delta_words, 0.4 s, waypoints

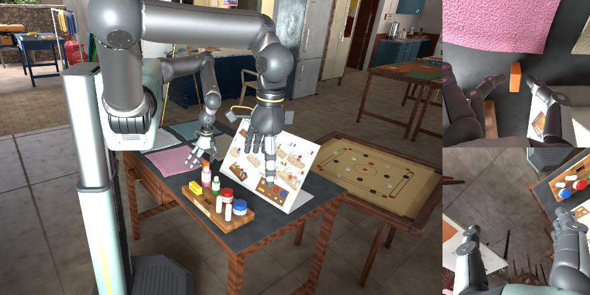R 114 346 625, 0 100 0, -11 0 99, 126, tips 0 -75 145, 23 74 147, 0 74 147, -23 74 147. L -44 716 1269, 1 100 0, 80 -1 60, 36, tips 0 27 145, 23 -102 129, 0 -26 147, -23 -103 129. Base. Camera 1565, 2 45 89, 100 -4 0

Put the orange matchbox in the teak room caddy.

R right 0 L right 0 close 17t500491500i500500500m500509500r500501500 B500500500
